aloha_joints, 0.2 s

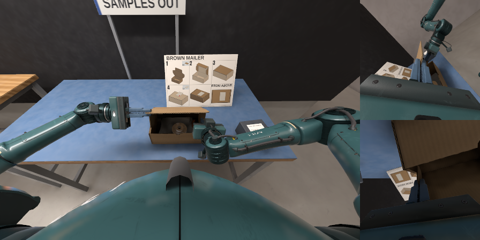R joints 71 36 -108 129 -4 -92 107, 456 -104 126, 90 0 -44, 2 100 4, 2. L joints 35 60 -50 107 156 -51 35, 409 113 228, 1 -100 0, -61 -1 -79, 2. Torso joints 403. Base. Head 0 49. Camera 107 0 529, 66 0 -75, 0 -100 0
[0.619, 1.049, -0.866, 1.860, 2.716, -0.898, 0.616, 0.02, 1.243, 0.628, -1.885, 2.250, -0.064, -1.612, 1.870, 0.02, 0.403, 0.000, 0.000, 0.000, -0.001, 0.848]

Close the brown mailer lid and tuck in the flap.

[0.619, 1.049, -0.866, 1.860, 2.717, -0.900, 0.617, 0.00, 1.240, 0.622, -1.882, 2.248, -0.061, -1.623, 1.872, 0.20, 0.403, 0.000, 0.000, 0.000, -0.001, 0.847]
